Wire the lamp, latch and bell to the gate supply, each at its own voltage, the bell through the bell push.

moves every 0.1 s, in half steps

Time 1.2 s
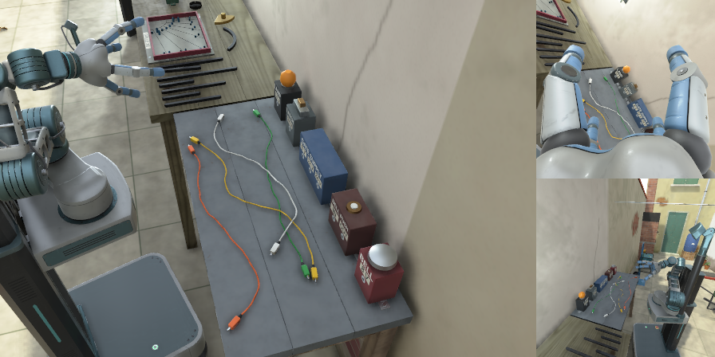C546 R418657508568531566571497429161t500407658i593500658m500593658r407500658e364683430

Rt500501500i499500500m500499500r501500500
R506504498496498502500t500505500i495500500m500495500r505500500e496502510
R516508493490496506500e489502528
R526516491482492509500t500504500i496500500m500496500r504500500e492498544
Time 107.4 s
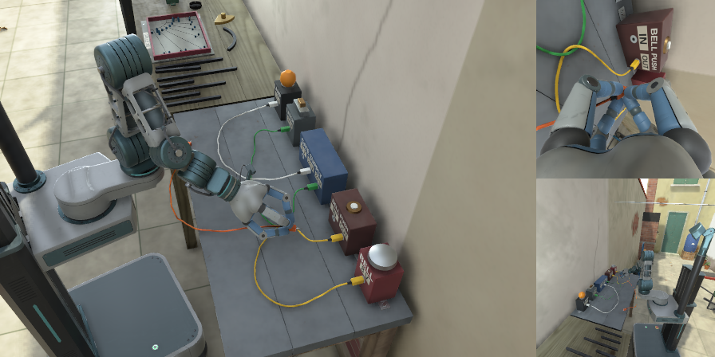C546 R512725430580558485527442423006t500481655i510500652m500507652r482500655e424635466

R527514527502460500500e530518447
R531518529502460500500e534522445
R539524528500462500500t500520489i475500482m500477482r532499478e542524440
R551530530500466500500t500519489i476500483m500478483r531499479e552526442
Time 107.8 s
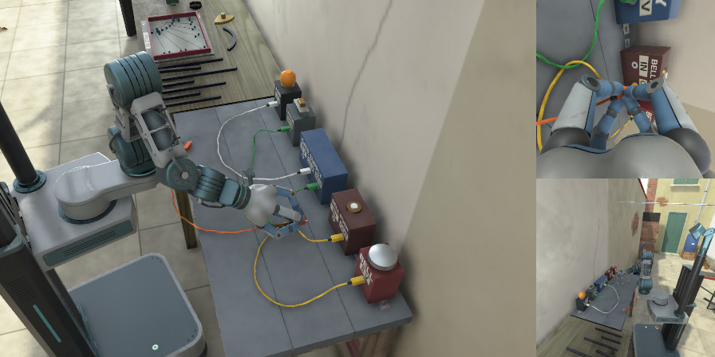C546 R518728436581558508548442434006t500481655i510500652m500507652r482500655e431639455

R555528524500476500500t500515492i482500488m500483488r525499485
R545520516500488500500t500518490i479500485m500480485r528499481
R528510509t500520488i475500481m500476481r532499477
R512504504t500520489i476500483m500477483r531499479
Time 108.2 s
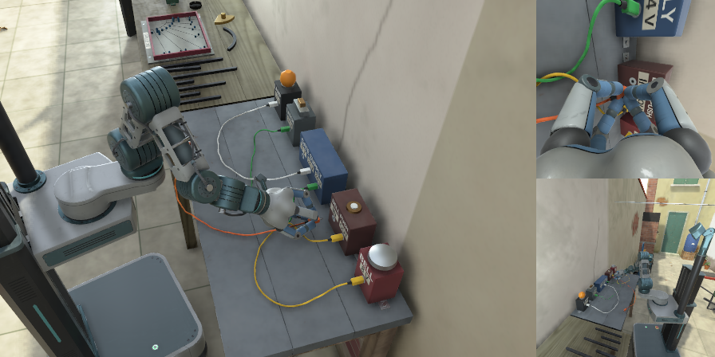C546 R528734441579558520557442442007t500481655i510500652m500507652r482500655e439644449

Rt500514493i483500489m500484489r524499486
Rt500508496i491500495m500492495r516499492
Rm500493495r515499492
R502502500t500509496i491500495r515499492
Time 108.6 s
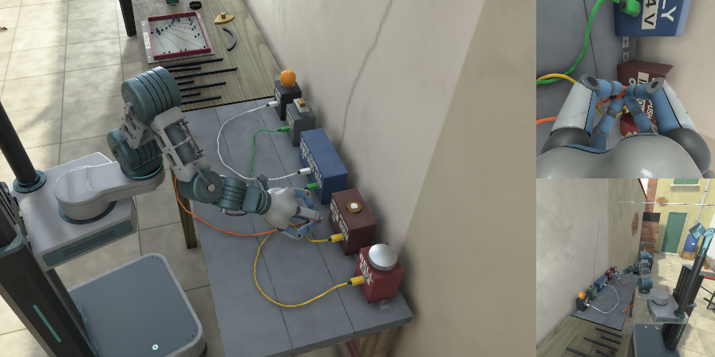C546 R529734441579558520557442442009t500480655i511500653m500508652r482500656e440644449

R514506503r515499492
R528510507r516499492
R530508509r515499492
R524502507r515499492
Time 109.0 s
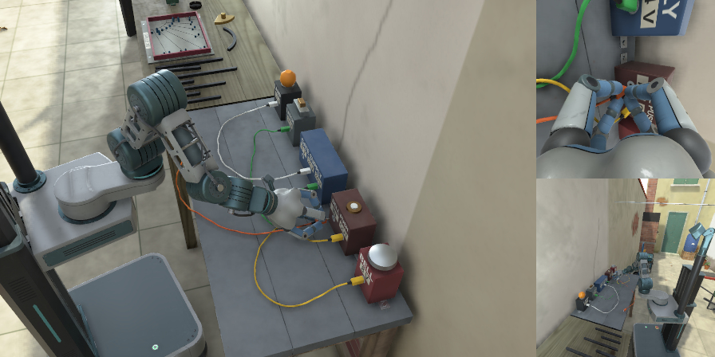C546 R533735442579558520557442442009t500480655i511500653m500508652r482500656e443645449

R518498505r516498492
R516498503r516498492
R516500503r516498492
R520500505t500512494i487500492m500487492r520498489
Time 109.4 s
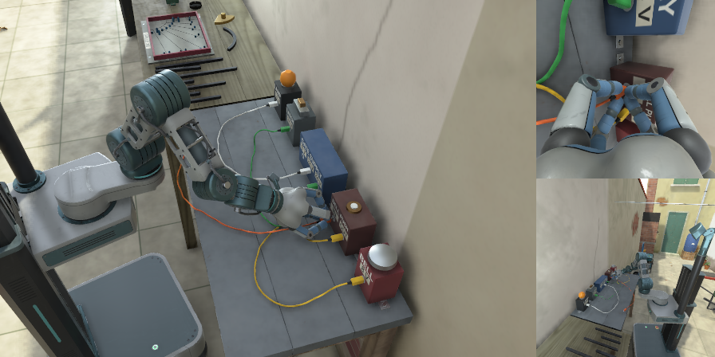C546 R536735443579558520557442442009t500480655i511500653m500508652r482500656e444646450

R524500509t500515492i483500489m500484489r524498486
R522500509t500518491i479500486m500480486r527498483
R522500509t500520489i476500482m500477483r531500479
Rt500522487i473500479m500475480r534500476
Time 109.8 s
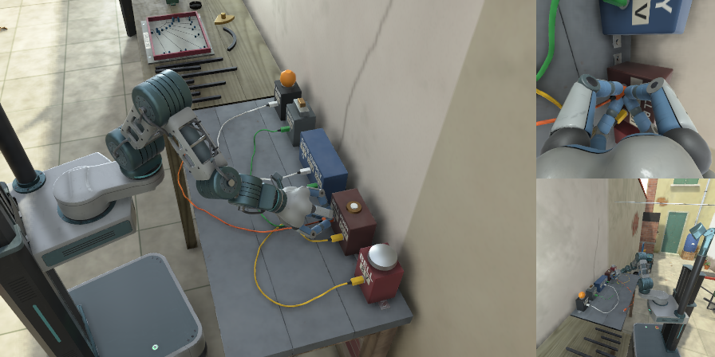C546 R538735443579559520557443442008t500481655i510500653m500507652r482500655e445647450

Rt500523486i472500477m500473478r535500474
Ri472500478r535500475
hold
R516500507
R522500509
R528500511
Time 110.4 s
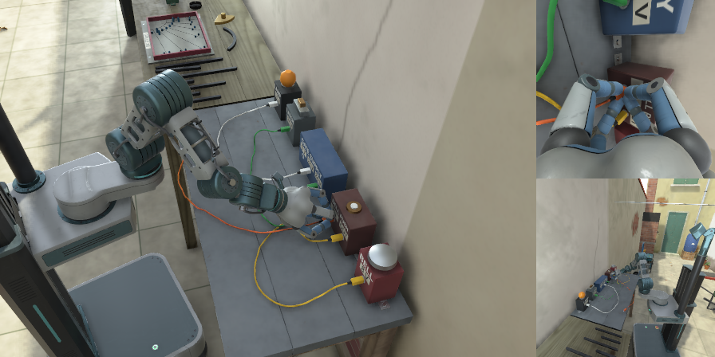C546 R538735443578559520558443441006t500481654i510500652m500506651r483500655e446647450

R533502513
R535502513
hold
R526502511t500512494i485500490m500486490r519500489
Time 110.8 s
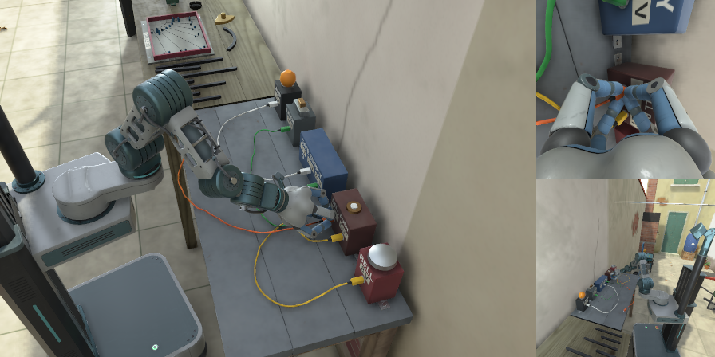C546 R539736443578560519558444441007t500481654i510500652m500506651r483500654e446647451

R514500505t500500501i499500500m500501500r500500501
R506498504t500498500i502500500m500502500r498500500
R502500502t500496500i504500500m500503500r497500500
R500500502t500492500i512500501m500513501r493500500
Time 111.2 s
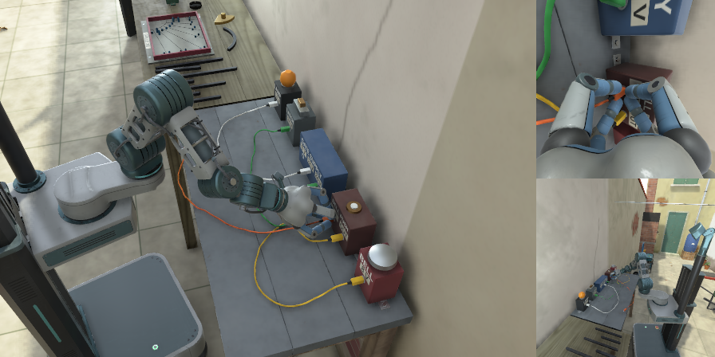C546 R539735444579558520557442442013t500478654i512500653m500510652r479500655e445646450

R498500502t500489502i515500503m500517503r490500501
R492498500t500492502i519500505m500516504r489500502
R486494499t500498502i520500506m500517505r494500502
R482492495i519500506m500515505r498500501
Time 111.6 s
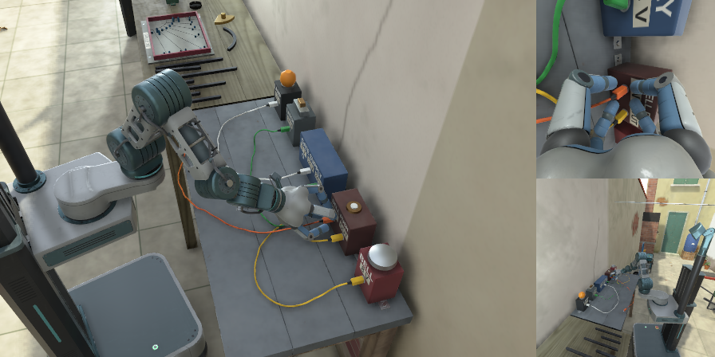C546 R537735443579558520557442442038t500468657i526500655m500525655r469500657e444646450

R476492493i516500505m500513504r500500501
R478496495i511500503m500504501
R488498496i498500500m500498500
Ri492500498m500496499
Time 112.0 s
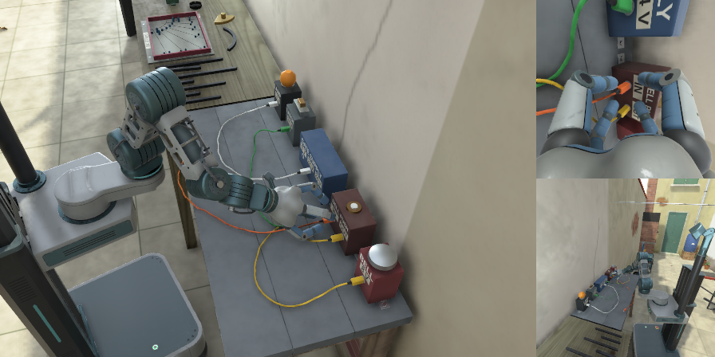C546 R533733442579558520557442442047t500469657i540500659m500535658r469500657e442644450

Rm500496499
Ri495500499
R498498500t500503501i494500500m500495500r504500500
R486488497t500502500i495500499m500496499r505500499
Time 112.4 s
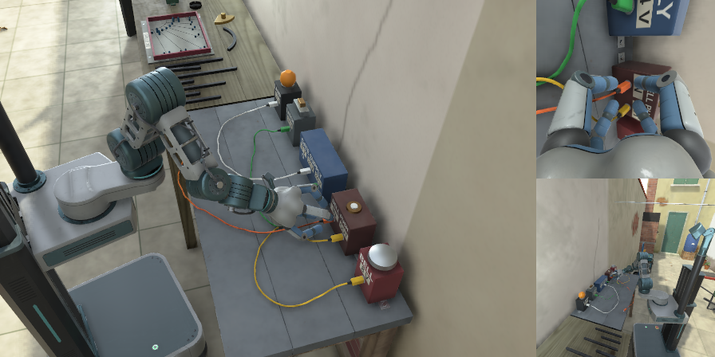C546 R533733442579558520557442442042t500470657i531500658m500531657r470500658e442644450

R468476495500498500500t500512496i482500493m500482493r519500493
R438464501500492500500t500505498i493500498m500493498r507500498
R416458509500486500500t500510496i485500494m500486494r514500494
R405462528500476500500t500495503i507500504m500508504r491500504
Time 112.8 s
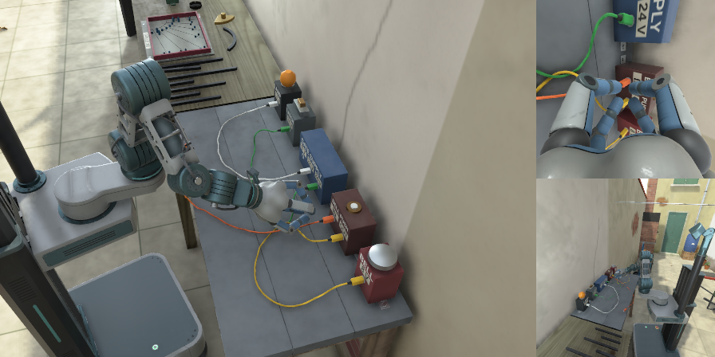C546 R524728442579558523559442444023t500478655i520500654m500519654r481500654e433639452

R406472548502468502500t500494503i509500504
R408482560502464502500r489500504e463490520
R409488566502462500500e467498525
R411490572500460500500e473502527
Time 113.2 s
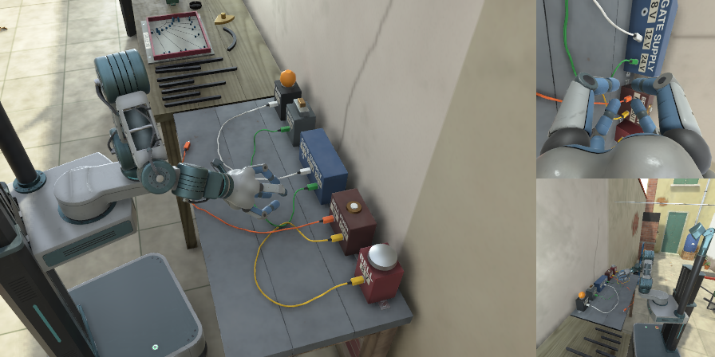C546 R501722454571558541571442460035t500473658i527500658m500527657r473500657e424637457

R413492572500460500500e471504527
R415494572502460502500e473504527
R413496576502460502500e473502525
R415498574500460502500
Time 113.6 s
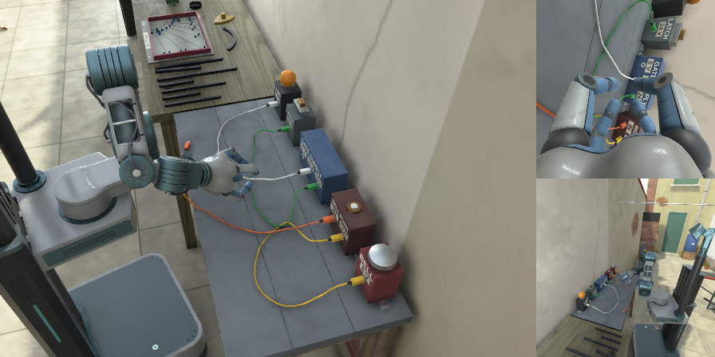C546 R483720470557558559579442480036t500473658i527500658m500527658r472500657e418637463

R417498575500460500500
R417498579502462500500
R417498579502462502500e475500535
R417498579500460502500e473502537
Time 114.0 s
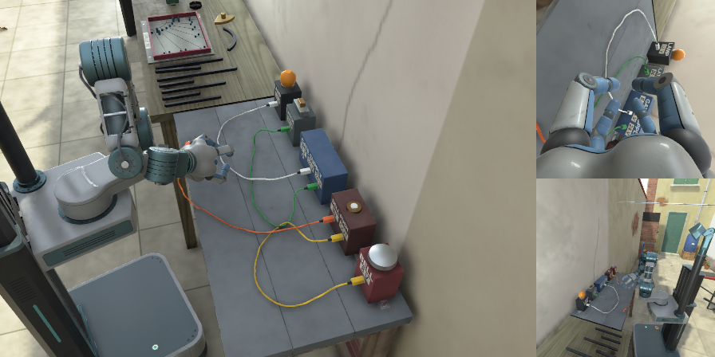C546 R465720486540557572581442502036t500473658i527500658m500527658r472500657e412636471

R419500579500460502500e472502537
R421504579500462502500e472500537
R421506581500464500500e466500539
R425508581500470500500e460500540
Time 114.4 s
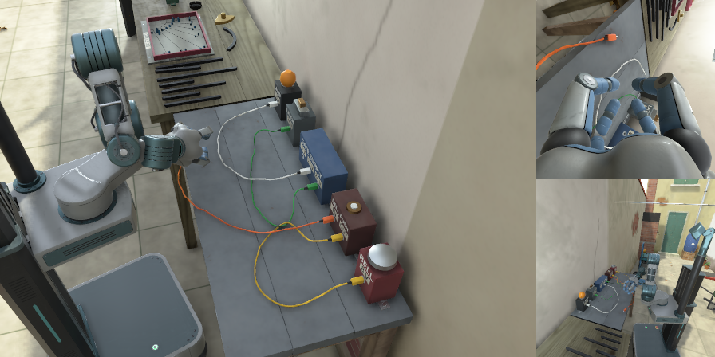C546 R448720503519558579578442523036t500473658i527500658m500527658r472500657e406636479

R435512575500480502500e453502534
R454512556500488502500e461504522
R475512533e476504507
R493508514e490504500
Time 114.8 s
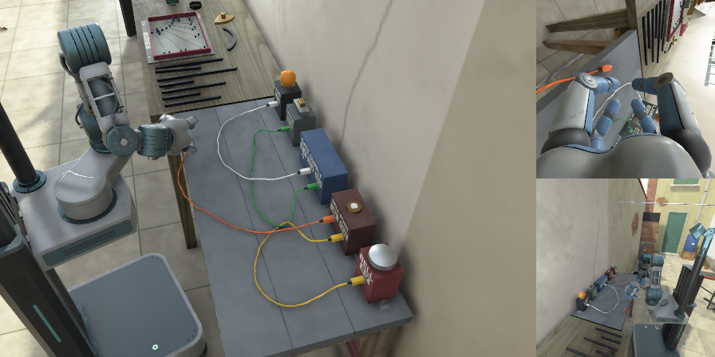C546 R438723515511558581576442531036t500473658i527500658m500527658r472500657e398636484

hold
hold
hold
hold
R497512514
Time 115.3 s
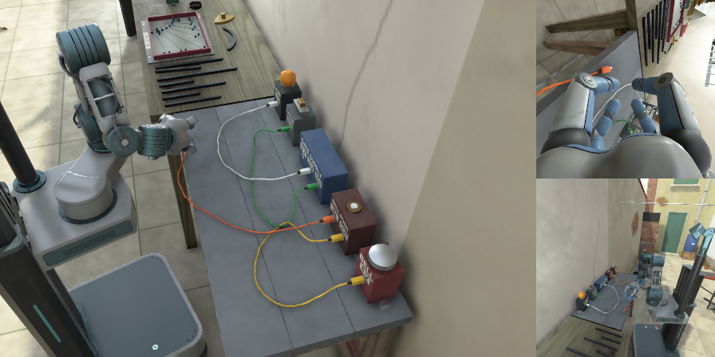C546 R437723515511558581576442531036t500473658i527500658m500527658r472500657e397637484

R495528530500502500500
R492548548500504500500
R490564552500506500500
R492566544500506500500e511528478
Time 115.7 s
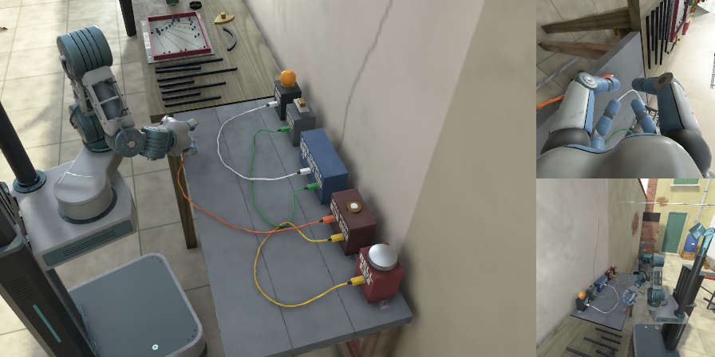C546 R436731523512557581576442529036t500473658i527500658m500527658r472500657e398638483

R497560528e515532475
R499542514e515524481
R500528506t500506500i493500500m500494500r506500500e510514490
R500518502t500504499i495500499m500496499r504500499
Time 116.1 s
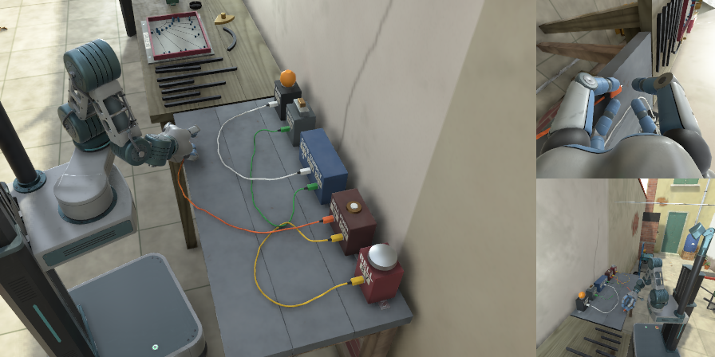C546 R436742528514557581577442528033t500474658i526500658m500526658r473500657e402644478

R500516500t500512495i482500492m500482492r518500493
Rt500505500i495500500m500495500r504500500
R500504500t500497501r497500501
Ri502500503m500502503
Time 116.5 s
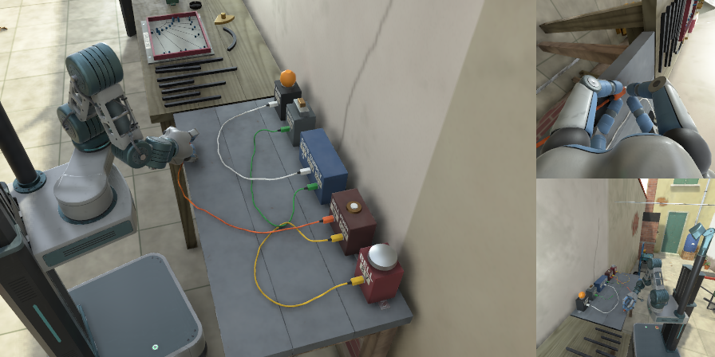C546 R436744528514557581577442528019t500480657i517500656m500517656r479500657e403645477

Rt500506498i494500497m500494497r508500497
Rt500517492i477500486m500477486r524500487
Rt500526485i466500474m500466474r537500475
Rt500524485i473500479m500473479r535500476
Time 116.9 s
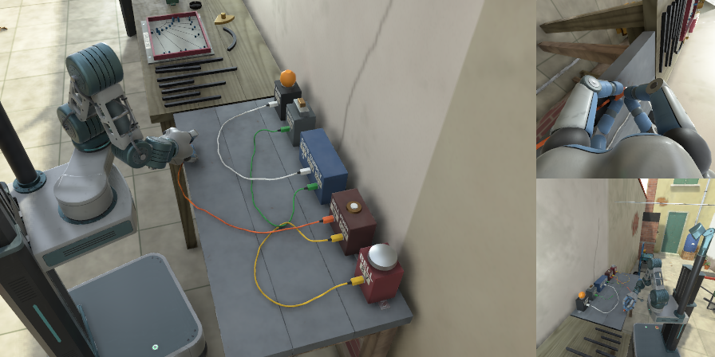C546 R436745528514557581577442528008t500482656i509500652m500509652r481500656e403645477

R500500500t500517491i482500488m500482488r527500484
Rt500512494i490500494m500490494r519500490
R500492500t500510496i493500496m500493496r516500492
R500478500t500510495
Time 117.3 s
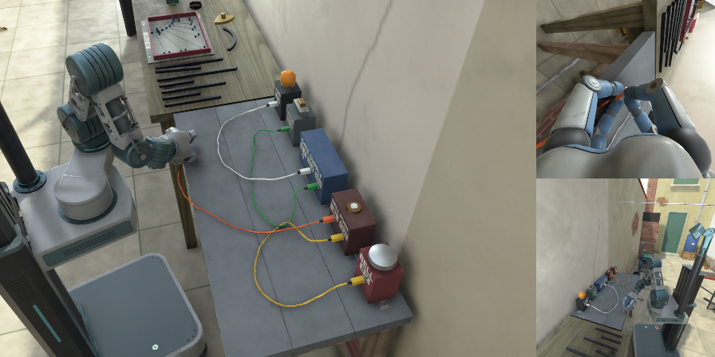C546 R436745528514557581577442528009t500482656i509500652m500510652r481500656e403645478

R502458496r517500491
R504436492
R511418484500506500500t500512494i489500494m500489494r519500490
R523406475500512500500t500515492i486500491m500486491r523500487
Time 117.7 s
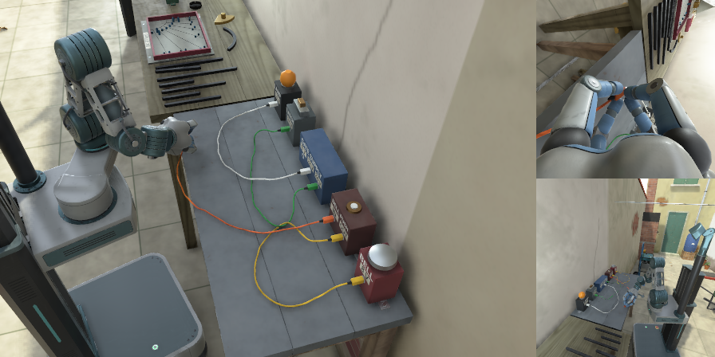C546 R437732527515558580577442527010t500481656i509500653m500510652r481500656e395638485

R541412464500522500500t500518490i482500487m500482487r527500483e478470547
R556432458502532500500t500520489i479500485m500479485r531500480e495480536
R570454453502538500500t500522487i476500482m500476482r534500477e503492518
R578468453502538500500t500524485i473500479m500473479r537500473e500502500
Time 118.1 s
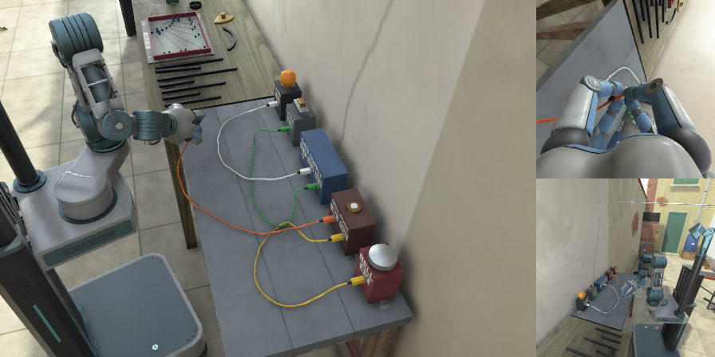C546 R448717518531558575581443510008t500482656i508500652m500509652r481500656e391634493

R584480454502538498500e504504494
R586490456502540498500e510502496
R588496456500542498500
R588502458500540498500
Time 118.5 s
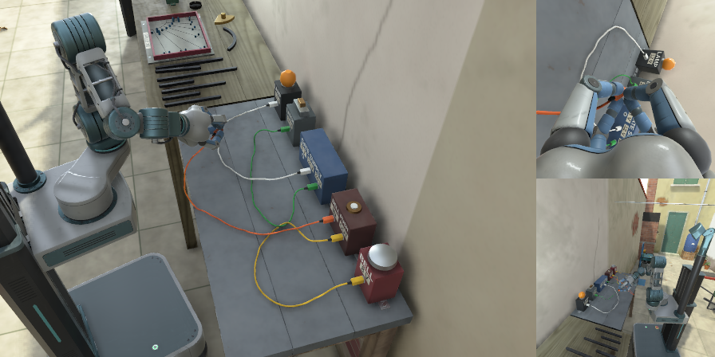C546 R464714510549558566581443490008t500482655i508500652m500509652r481500656e393634493

R591510462500540500500
R591516464500542500500
R587526468500542498500
R583538475498540498500
